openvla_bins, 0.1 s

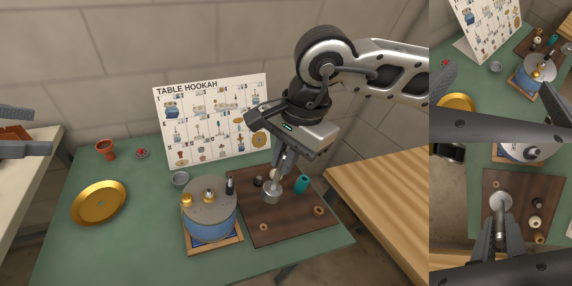R 135 43 384, 0 73 68, -56 -57 61, 13. L -290 -21 305, 58 2 81, 71 49 -51, 110. Base. Head 0 43. Camera 559, 0 -73 -68

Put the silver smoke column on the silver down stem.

115 121 118 128 124 125 0 128 128 128 128 128 128 255 128 128 128 128 128
